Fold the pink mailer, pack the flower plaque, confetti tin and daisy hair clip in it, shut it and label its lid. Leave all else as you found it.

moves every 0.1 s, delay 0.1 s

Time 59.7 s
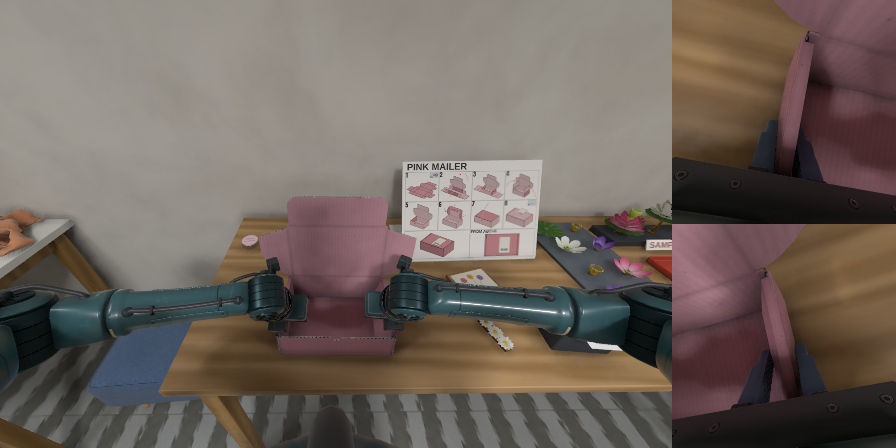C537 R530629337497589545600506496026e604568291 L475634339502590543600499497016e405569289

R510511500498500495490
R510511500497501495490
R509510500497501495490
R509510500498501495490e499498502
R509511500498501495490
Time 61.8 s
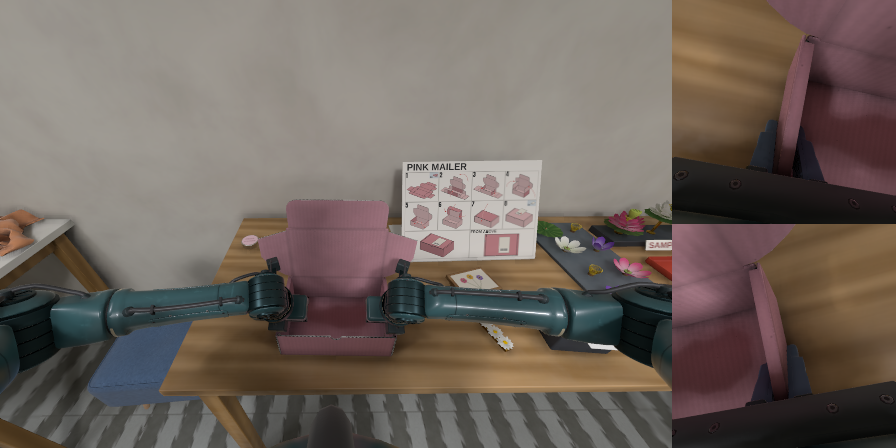C537 R532633337501589545600501498011e603568292 L475634339501591542600500498022e406569289

R502476498 L499468492
R501456487e508481502 L497459482
R502449477500501499500e510476502 L495456474499500500532
R511448480499505500500e512475499 L486461470495502501500
R520449486498510501500 L475468468490505502500
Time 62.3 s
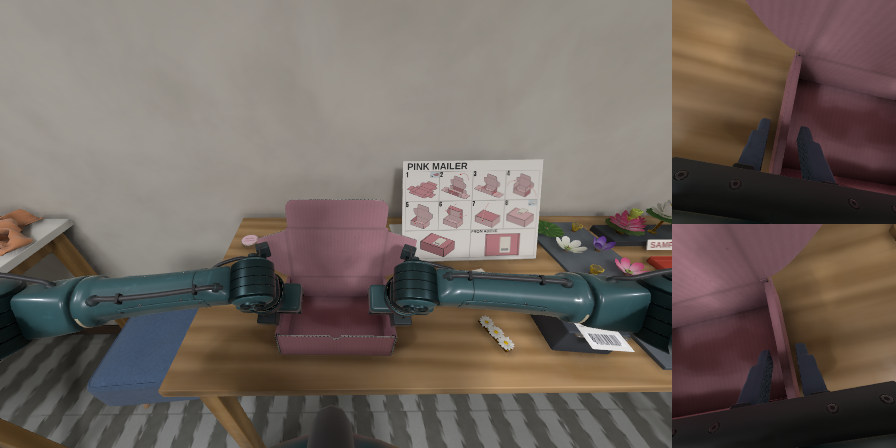C537 R532617331500590544600501498028e606561291 L474616331501590543600499498037e401562288

R529450494497514502500 L466475467485507503500
R535453501496517502500 L461481467483509503500
R538454504496518502500 L459484468482509502500e470477470
R539455506496519502540 L460484468482508502500e474479470
R537460515496520502540 L464485471484507502500
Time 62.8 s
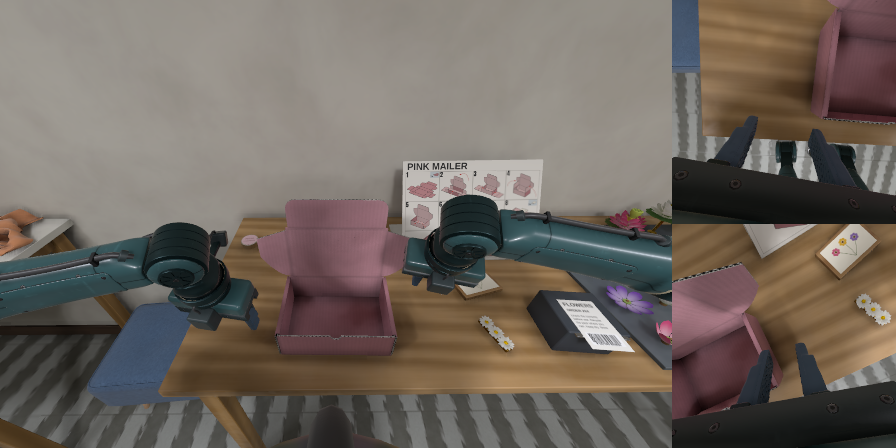C537 R548590328508592539596504472028e616549286 L456602313502598519599501485060e385550275

R533467528496521502540 L471489477487506502500
R524481543496521502540e491488511 L483494488492504501500
R517495553497520502540
R519507554497520502540 L499501500
R524517548497520502540
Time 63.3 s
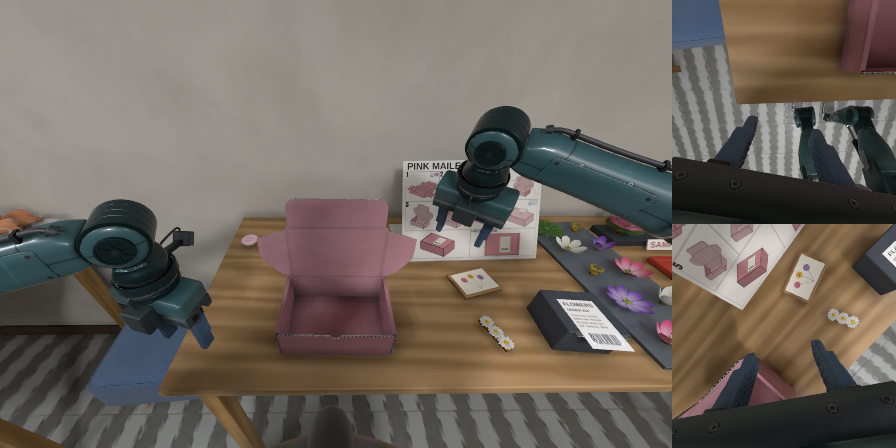C537 R564575347516595527578505438067e614541289 L444597303501600501597500476060e378545265

R533529532497519502500
R540538518498519502500
R543542511498519502500
R542543509498518502500
R540545507497518502500e501514496
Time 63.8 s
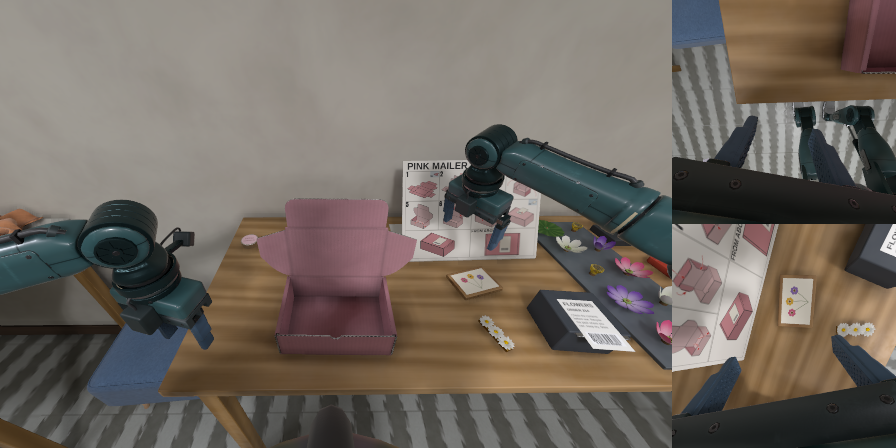C537 R582591363519597514549503413107e610547292 L443597303500600501597500476060e378545266

R536547506497517502500e497513499
R526551505499511501500e494517502
R515554503500504500500e493520501
R506548501
R501538500
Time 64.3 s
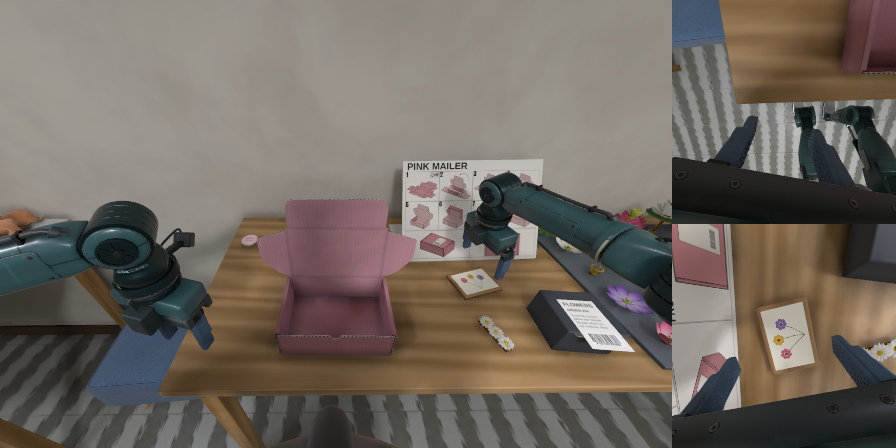C537 R598618366518598505527500404107e608556291 L444597303500600500597500476060e378545265

R499521500
R500507500
hold
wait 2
R500500499
hold
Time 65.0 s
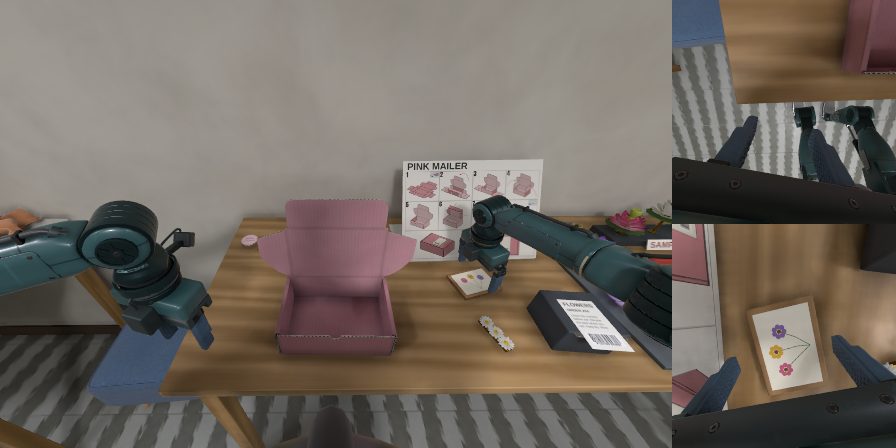C537 R598628367518598505527500404107e606561292 L444597303500600501597500476060e378545265

R499500499
hold
hold
hold
R502508498
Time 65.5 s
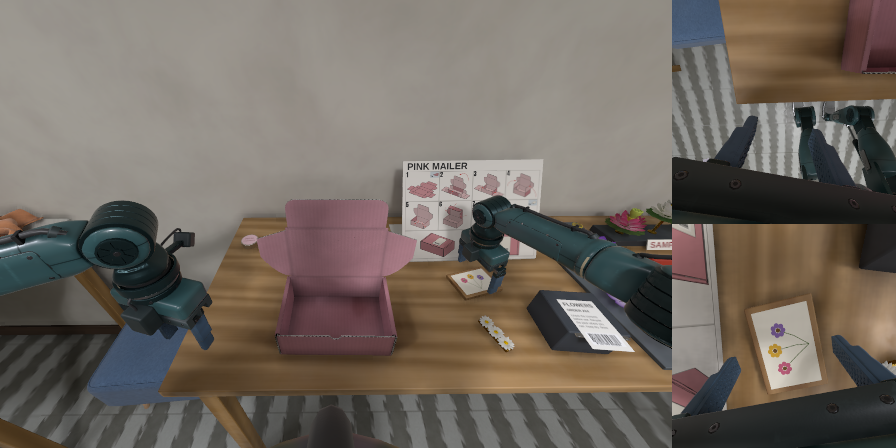C537 R598628366518598505527500404107e606561291 L444597303500600501597500476060e378545266

R503515496
R502517497
R501514500500500499468
R500508500
hold
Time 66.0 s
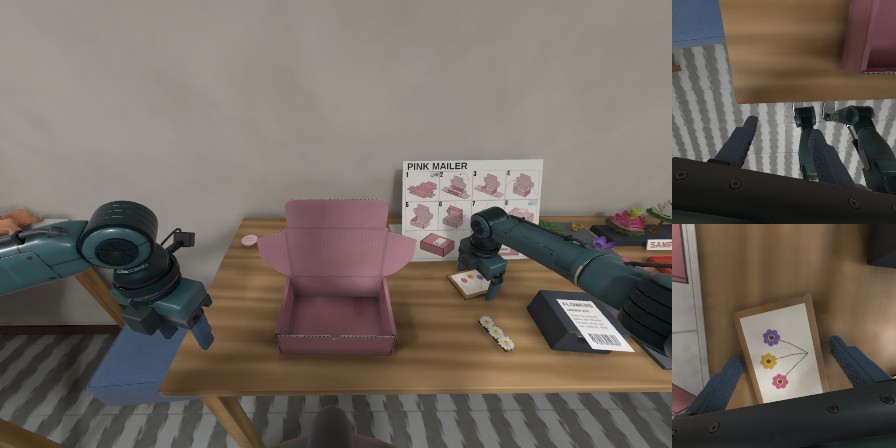C537 R599635365519598505527500404097e605564291 L444597303500600501597500476060e378545265

hold
hold
hold
R500499501
R500492501
R499482500
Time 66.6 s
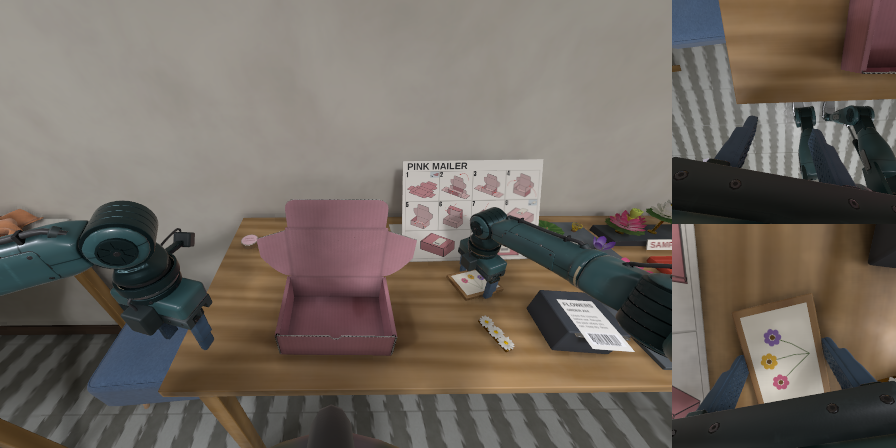C537 R599635365519598505527500404084e605564291 L444597303500600500597500476060e378545265

R500473500
R500468500
R500467500
R499471500e505487500
R500483500e503490500
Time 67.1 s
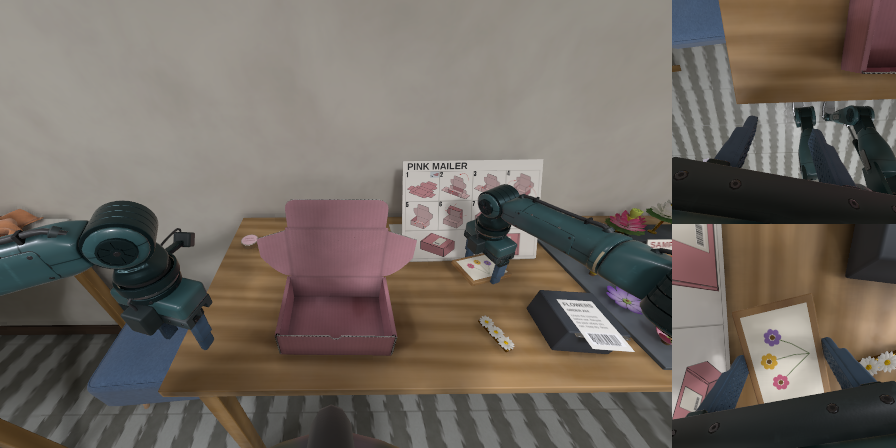C537 R599619365519598505527500404084e609558290 L444597303500600500597500476060e378545265

hold
L500500500
hold
R499497500
R497483497500499501500
R492471493500497501500
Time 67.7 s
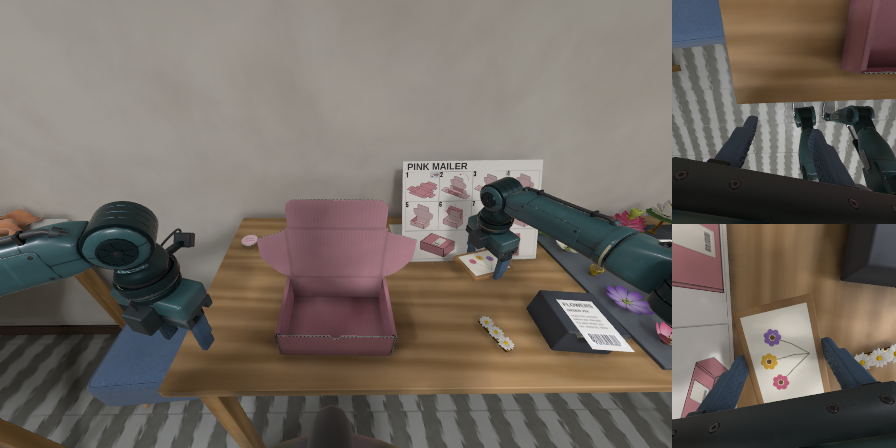C537 R599616365519598505527500404084e610556290 L444597303500600500597500476060e378546265

R477476480500491500500
R462490467500485500500
R457497461500483500500e515499485
R456498460499483500500e510498490
R455498460499482501500
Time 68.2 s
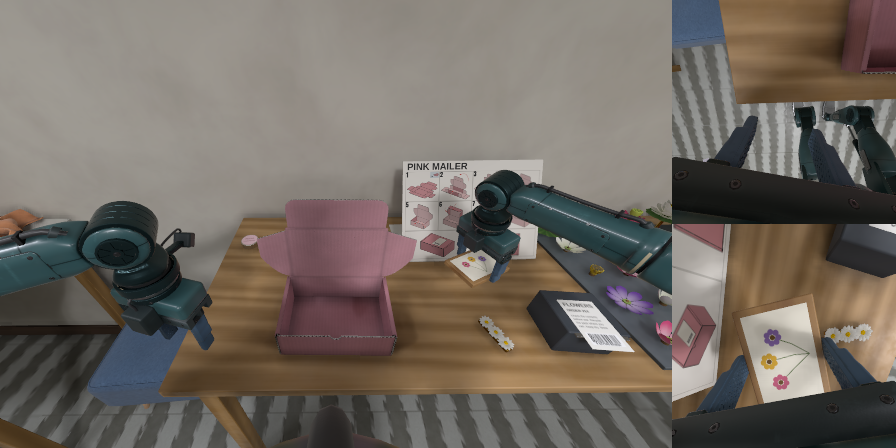C537 R584607352517598510546501411084e617553284 L443597303500600500597500476060e378546265

R455498460499482501500
R455498460499483500500
R454499461499482500500
R450499470499481500500
R445499481499481500500e475505524
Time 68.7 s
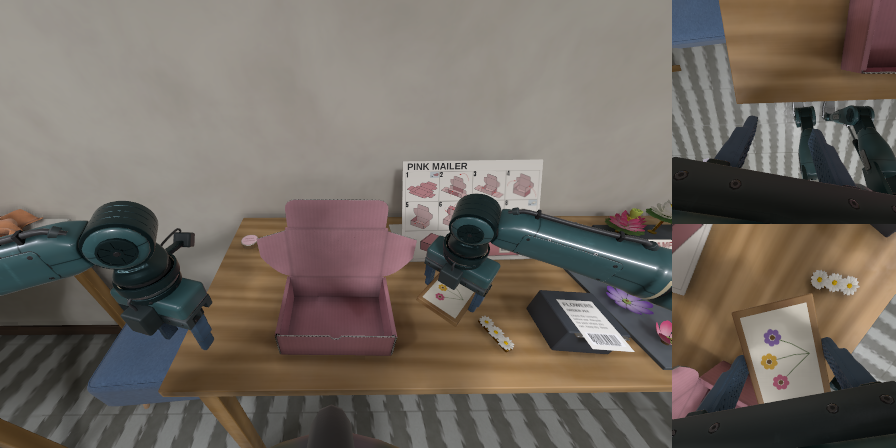C537 R560606330513598515573500432084e617555283 L443597303500600500597500476060e378545265

R442500496499482501500e465503530
R442501508499482501500e458503531
R442501513500482500500e454503529
R442500513501482500500e453502525
R442500513501482501500e452500521
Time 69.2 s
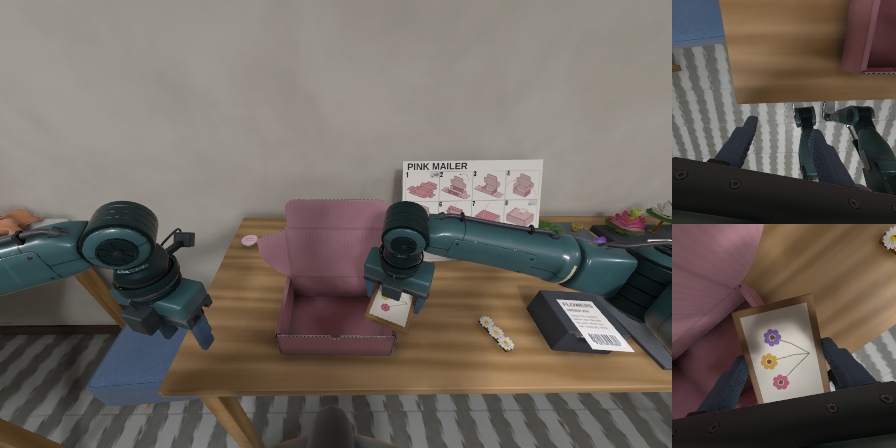C537 R529606328508598517592499461084e597557298 L444597303500600500597500476060e378545265

R442501514500482501500e452500517
R442502514500482501500e450498514
R445506513501483501500
R461524509501488501500
R479544505500494500500
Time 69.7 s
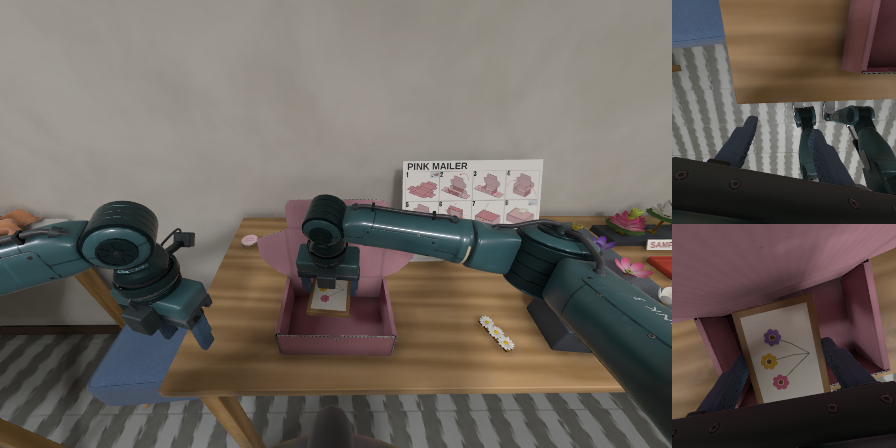C537 R497607335501598519600500494084e570557307 L444597303500600500597500476060e378545265

R492553502
R499551500
R501539500501500501500e499516494
R501526500501500501510
R501513500500500500500
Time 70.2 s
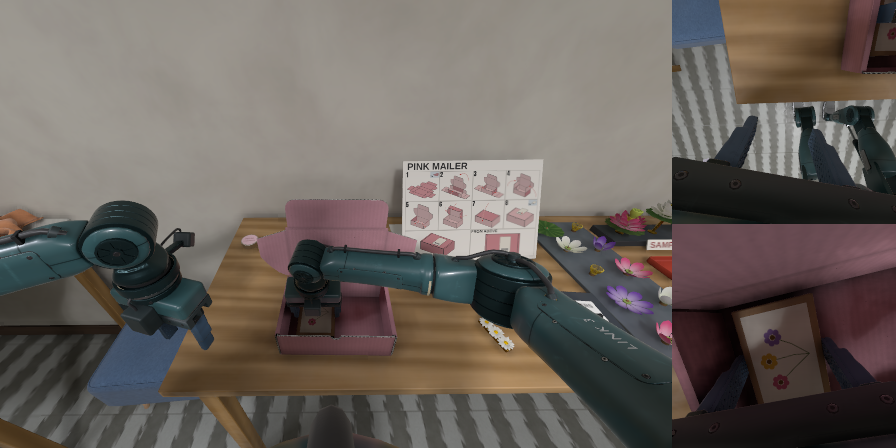C537 R491631336500598519600500499084e563568304 L444597303500600501597500476060e378545265

hold
hold
hold
hold
R500481500
R500461500
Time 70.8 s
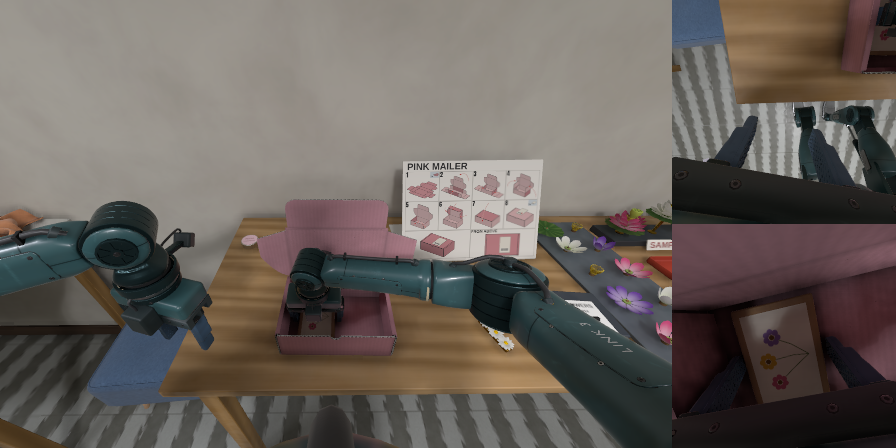C537 R491634336500598519600500499094e563569303 L444597303500600500597500476060e378545265

R503448500
R508446497e512473508
R524455489498497500500
R541470481496495500466
R552482477495494499500
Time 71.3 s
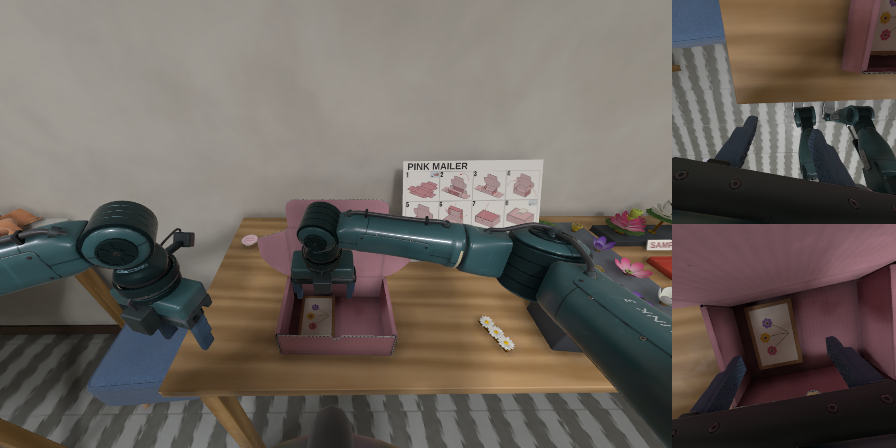C537 R499608333499598518600500503094e571558307 L444597303500600500597500476060e378545265

R555489475495493499500
R556492475495493499500
R556492475495494499500e554491475
R556492474494494499500
R556492474494494499500
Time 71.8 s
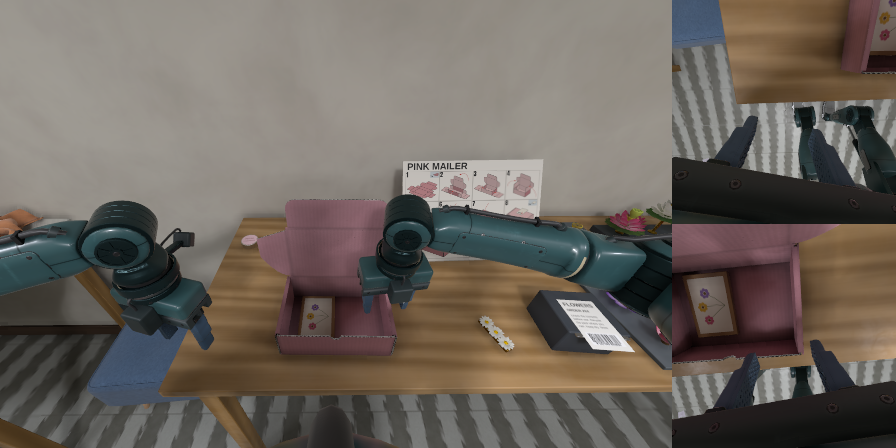C537 R529601320499599510599500515060e600554297 L443597303500600501597500476060e378546265

R556493474495493499500
R555493475495493499500
R549493478495495499500
R541494482496496499500
R524497489
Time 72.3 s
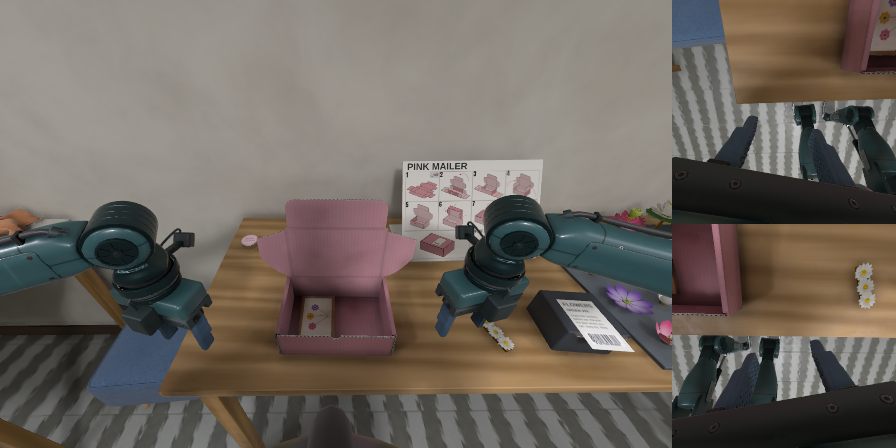C537 R558597307499600502597500526060e625549276 L443597303500600500597500476060e378546265

R508500496499499500500
hold
hold
B500500499
B505502490
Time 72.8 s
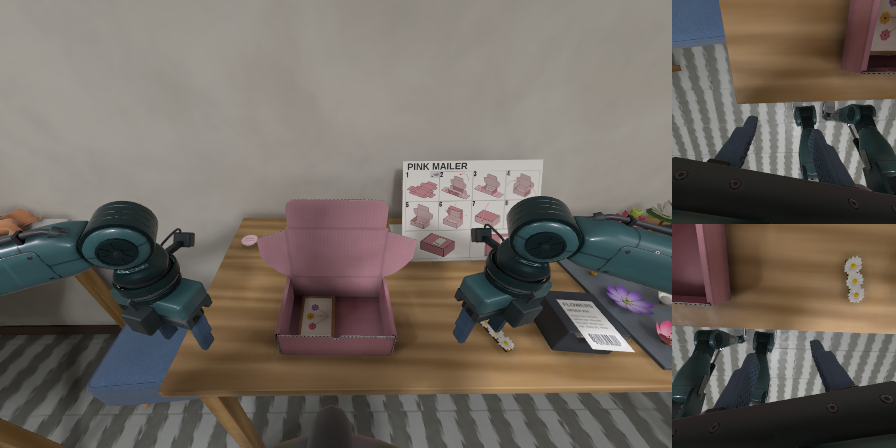C537 R562597305499600500596500528060e629548269 L444597303500600500597500476060e378545265

B514506474
B524510457
B530513445
B533514440
B533514441
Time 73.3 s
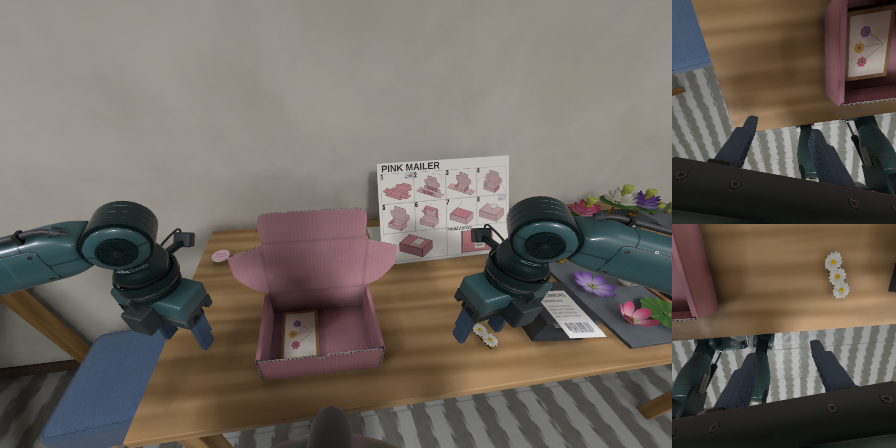C537 R562597305500600500596500528060e628548271 L444597303500600501597500476060e378545261

B529512448
B521509461
B511504479
hold
hold
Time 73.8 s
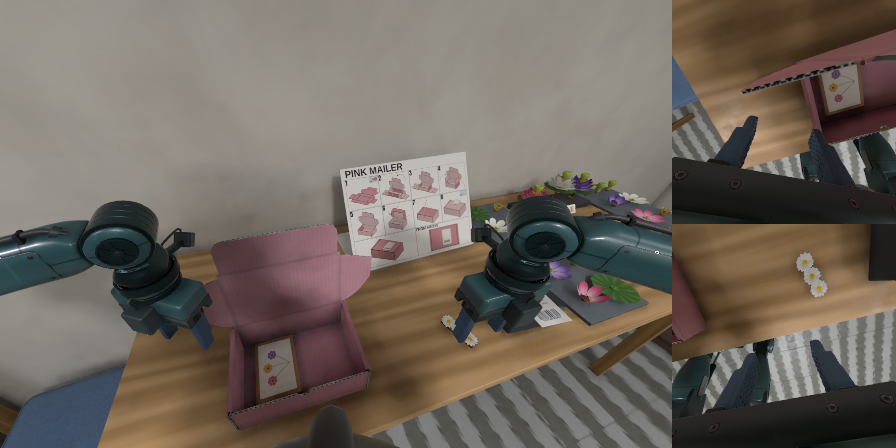C537 R562597305500600500596500528060e629548269 L444597303500600500597500476060e378545265

hold
hold
hold
hold
L488500488501497500520
L474500479501494500500
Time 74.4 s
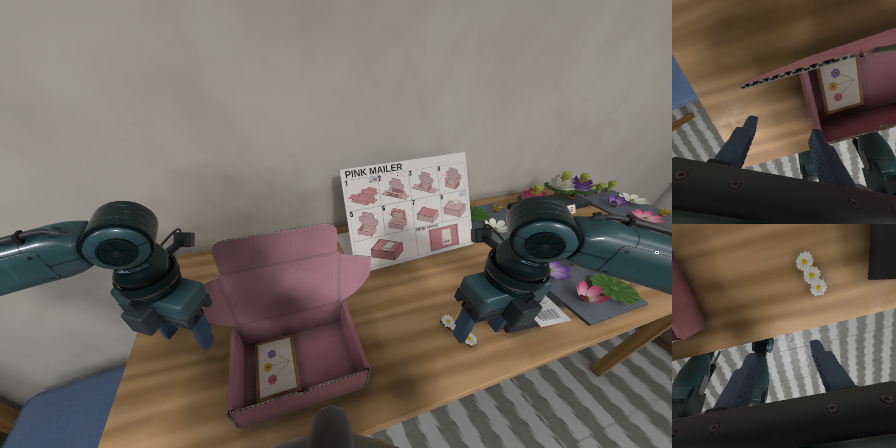C537 R562597305500600500596500528060e629548269 L444597303500600501597500476060e378545265

L463500485502491500500
L459500500503489500500
L464500523503490500500
L471500543502491500500
L475501551502491500500
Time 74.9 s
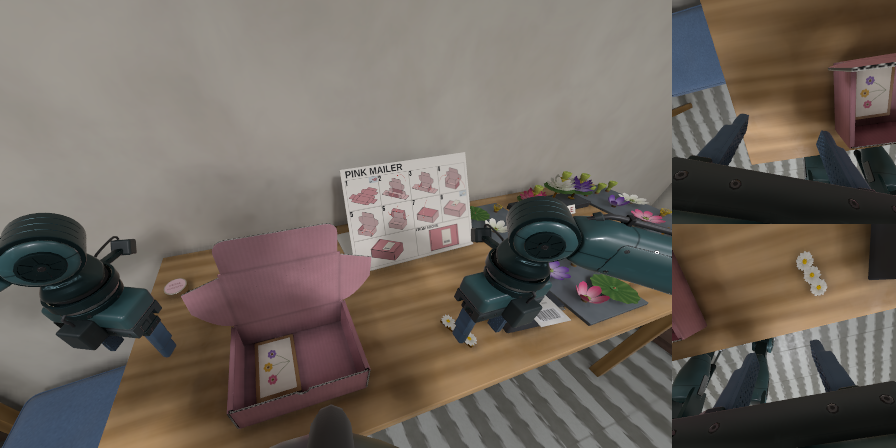C537 R562597306500600500596500528060e629548270 L425597302500600505600500492080e371542247

L476501552503491501500
L475501551503491501500
L474502551503491500500e509502524
L474502551503491500500e511501526
L474502551503491501500e514501530
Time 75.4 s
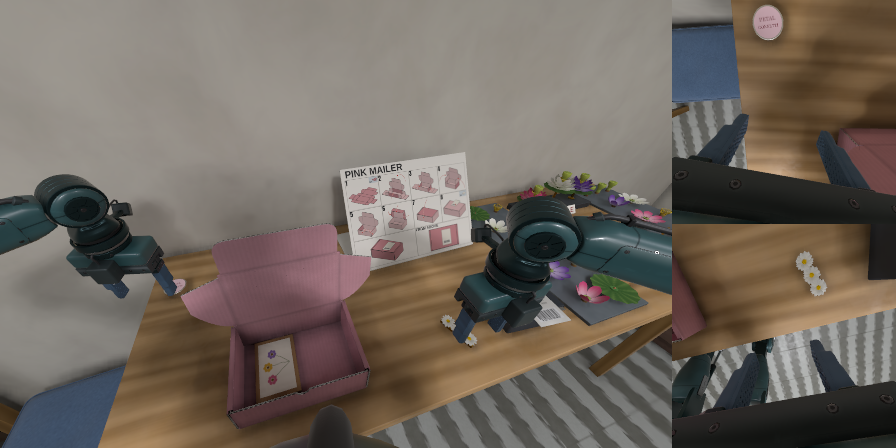C537 R562597305500600500596500528060e629548269 L410598329499600509600500510080e375545258

L474503551503491501500
L475505550503491500500
L480519542503493500500
L485535532502495501500
L492547518501497501500
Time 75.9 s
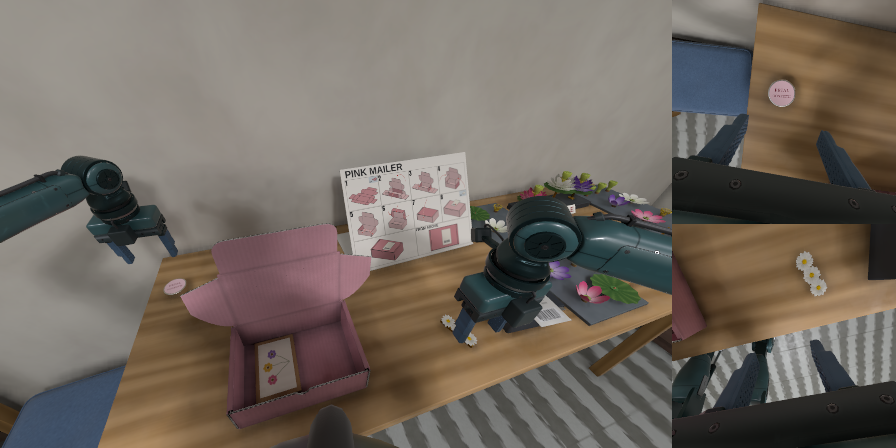C537 R562597305500600500596500528060e629548269 L396602355497599512597499526080e384547274

L498552506
L501547501
L502536500501500500500
L501520500
Le500498500
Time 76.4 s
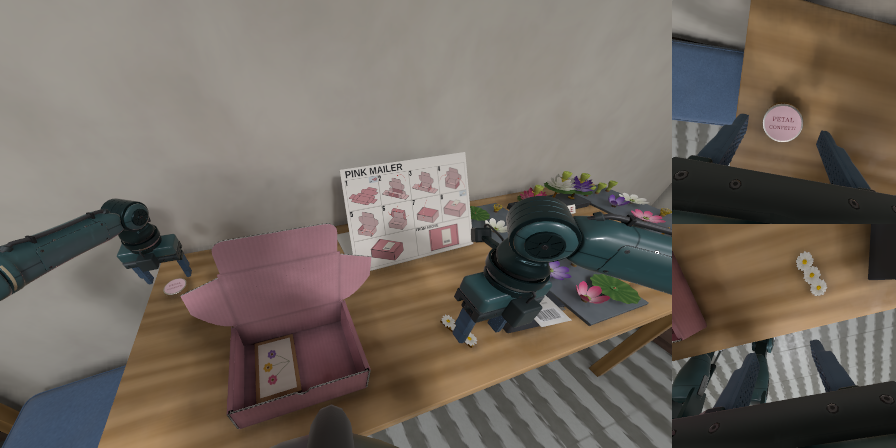C537 R562597305500600500596500528060e629548269 L394626360496599513596500528080e390557279

hold
hold
L501509500
L500517499
L500517499
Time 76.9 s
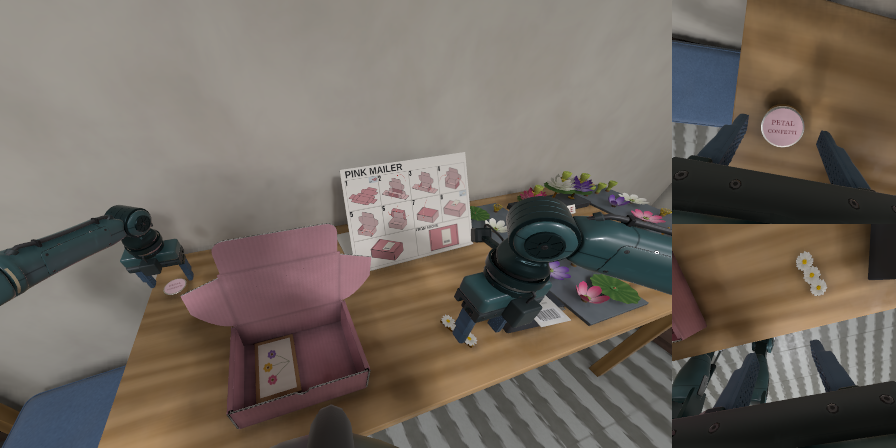C537 R562597305500600500596500528060e629548269 L394630360496599513596500529080e390557280

L500513499500500500466
L501507500
hold
hold
hold
